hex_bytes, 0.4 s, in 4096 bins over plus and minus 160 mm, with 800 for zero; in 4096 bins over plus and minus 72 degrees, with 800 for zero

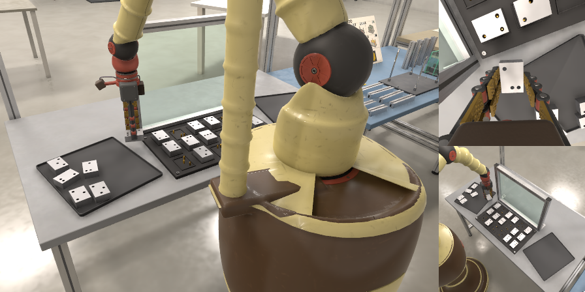R -265 562 970, 0 100 0, 28 0 -96, 41. Base. Camera 648, 2 54 84, 100 -4 0

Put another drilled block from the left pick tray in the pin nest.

AD37FB7FF7F280840EC32800800800
